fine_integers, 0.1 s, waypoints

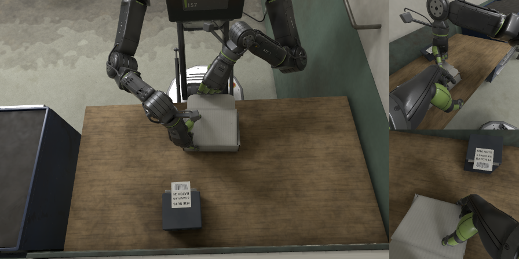R 538 -43 931, -45 51 -74, 82 -10 -56, 66, tips 14 -6 124, 15 106 124, 6 44 74, -10 40 66, -21 39 59. L 380 -21 971, -13 -35 -93, -91 41 -3, 29, tips 15 -14 124, 16 -73 125, 7 -43 74, -10 -40 66, -22 -39 60. Base. Camera 888 -31 1774, -39 -3 -92, 2 100 -4
53843,-4344,93107,-19062,-14571,633,6598,1364,-613,12378,1541,10601,12357,603,4370,7431,-971,3994,6605,-2145,3948,5915,37951,-2095,97149,15232,-23736,3229,2928,1494,-1417,12428,1593,-7339,12517,655,-4350,7383,-981,-4047,6620,-2161,-3866,5969,0,0,0

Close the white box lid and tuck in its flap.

54137,-4359,93589,-18532,-13220,1177,6878,1464,-1113,12378,1492,10385,12434,665,4384,7286,-977,3996,6586,-2124,3948,5886,39166,-2076,95602,15490,-24426,4125,3472,1500,-1426,12429,1429,-8534,12482,656,-4351,7394,-986,-3983,6555,-2140,-3860,5963,5,-25,0
